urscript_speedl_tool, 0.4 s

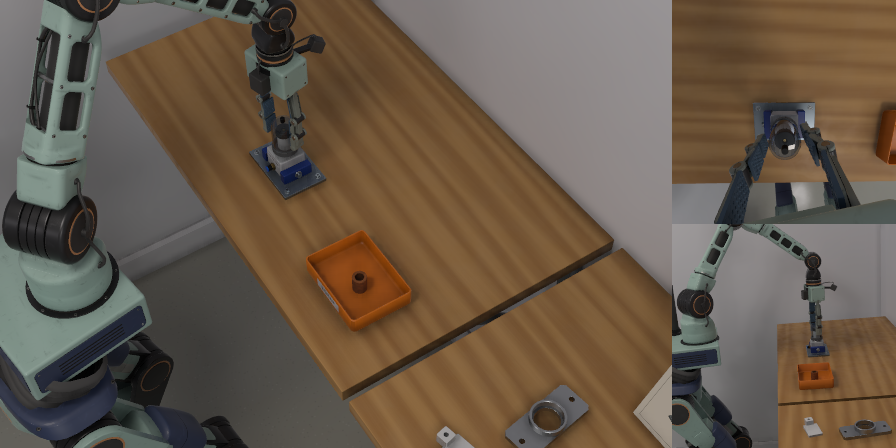R -144 1396 1356, 0 100 0, 72 0 -69, 58. Camera 1499, -3 78 63, 100 3 0

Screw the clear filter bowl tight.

speedl(in_tool([0.000, 0.000, 0.002, 0.01, 0.00, -1.14]), a=5)
rq_move(148)
